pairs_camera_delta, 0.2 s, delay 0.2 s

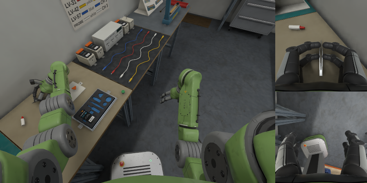R 225 62 749, -3 47 88, 99 15 -5, 126, tips 18 -74 147, 18 74 147, -18 74 147, -18 -74 147. L -616 46 733, -70 69 22, -55 -70 45, 4, tips 18 11 131, 18 -9 131, -18 -11 132, -18 11 132. Base. Camera 660, 0 -54 -84

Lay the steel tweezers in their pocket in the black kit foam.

R: position x=+0 y=+0 z=+0 rotation rx=+0.0 ry=+0.0 rz=+0.0 | L: position x=+0 y=-2 z=-3 grip=-4 thumb thumb_x=+0 thumb_y=-3 thumb_z=-1 index index_x=+0 index_y=+4 index_z=-1 middle middle_x=+0 middle_y=+2 middle_z=-2 ring ring_x=+0 ring_y=-1 ring_z=-2 | base forward=+0 left=+0 turn_left=+0.0
